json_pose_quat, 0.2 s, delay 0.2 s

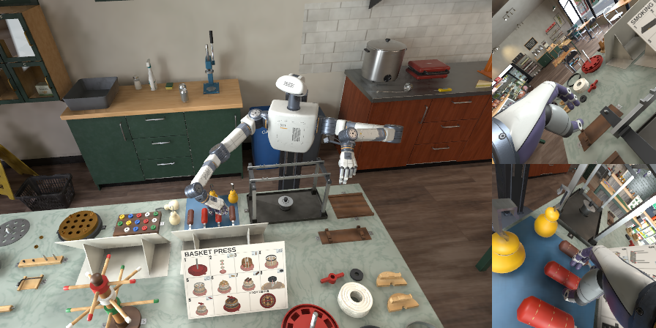R 633 -315 51, 0 0 -100, -34 94 0, 50, tips 15 15 124, 24 79 125, 6 79 125, -10 40 66, -21 39 59. L 500 301 296, 26 2 -96, -96 -8 -26, 27, tips 15 -26 124, 24 -67 126, 7 -68 125, -10 -40 66, -21 -39 60. Base. Camera 1674 139 1274, -76 -21 -62, -24 97 -3
{"right": {"position": [0.633, -0.315, 0.051], "rotation": [0.000, 0.174, -0.985, -0.001], "gripper": 0.050, "thumb": [0.015, 0.015, 0.124], "index": [0.024, 0.079, 0.125], "middle": [0.006, 0.079, 0.125], "ring": [-0.010, 0.040, 0.066], "little": [-0.021, 0.039, 0.059]}, "left": {"position": [0.500, 0.301, 0.296], "rotation": [0.098, -0.730, 0.670, -0.089], "gripper": 0.027, "thumb": [0.015, -0.026, 0.124], "index": [0.024, -0.067, 0.126], "middle": [0.007, -0.068, 0.125], "ring": [-0.010, -0.040, 0.066], "little": [-0.021, -0.039, 0.060]}, "base": [0.000, 0.000, 0.000]}

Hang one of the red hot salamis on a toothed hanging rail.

{"right": {"position": [0.634, -0.315, 0.030], "rotation": [0.000, 0.174, -0.985, 0.000], "thumb": [0.015, 0.014, 0.124], "little": [-0.021, 0.039, 0.060]}, "left": {"index": [0.024, -0.068, 0.126], "little": [-0.021, -0.039, 0.059]}}
